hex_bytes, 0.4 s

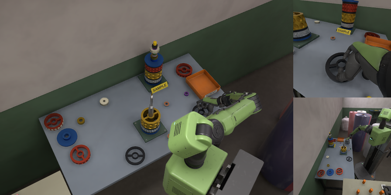R 356 1557 1010, -38 88 -30, -61 0 79, 19, tips 17 22 107, 17 69 108, 6 44 67, -10 40 59. Base. Camera 1590, 1 81 58, 100 -2 0

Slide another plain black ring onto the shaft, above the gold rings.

85C7F775388E7FD6FDF418008008008037F77F280080E7D480080D7E8800800800
